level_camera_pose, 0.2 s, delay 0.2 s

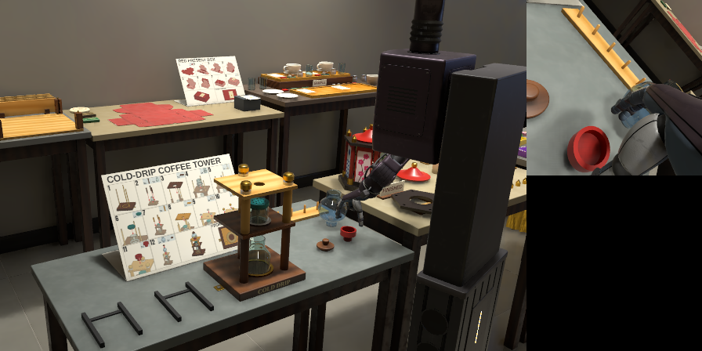R 303 701 1611, 0 100 0, -70 0 71, 74, tips 12 -4 105, 20 83 105, 6 83 106, -8 33 56, -18 33 50. Base. Camera 777, 1 33 94, 100 -3 0
R576675653500600500430500571074t500500500i500500500m500500500r500500500l500500500 B500500500

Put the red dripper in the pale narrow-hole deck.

R575684653500600500430500571063t500507500i500492500m500494500
